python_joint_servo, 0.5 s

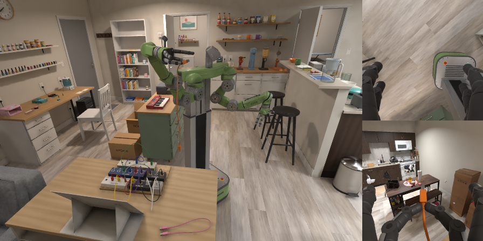R joints 75 89 50 6 122 -117 95, 444 -578 1629, 97 22 -14, 22 -98 0, 126, tips 18 -84 143, 18 82 143, -18 10 146, -18 -8 146. L joints 34 -39 94 63 74 -163 130, 363 384 945, 0 0 -100, 0 -100 0, 126, tips 18 74 147, 18 -74 147, -18 -74 147, -18 74 147. Torso joints 698. Base. Camera 1282 -1185 1775, -74 52 -43, 59 81 -4
right.servo_j([1.301, 1.556, 0.881, 0.113, 2.137, -2.043, 1.665])
right.gripper.move(0.126)
right.move_thumb(0.018, -0.084, 0.143)
right.move_index(0.018, 0.082, 0.143)
right.move_middle(-0.018, 0.010, 0.146)
right.move_ring(-0.018, -0.008, 0.146)
left.servo_j([0.587, -0.682, 1.635, 1.104, 1.285, -2.850, 2.268])
left.gripper.move(0.126)
left.move_thumb(0.018, 0.074, 0.147)
left.move_index(0.018, -0.074, 0.147)
left.move_middle(-0.018, -0.074, 0.147)
left.move_ring(-0.018, 0.074, 0.147)
torso.move(0.698)
base.move(0.000, 0.000, 0.000)

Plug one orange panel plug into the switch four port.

right.servo_j([1.308, 1.560, 0.874, 0.111, 2.145, -2.046, 1.662])
right.move_middle(-0.018, -0.006, 0.138)
right.move_ring(-0.018, 0.007, 0.138)
left.servo_j([0.586, -0.695, 1.642, 1.112, 1.286, -2.851, 2.270])
base.move(-0.006, -0.009, 0.000)
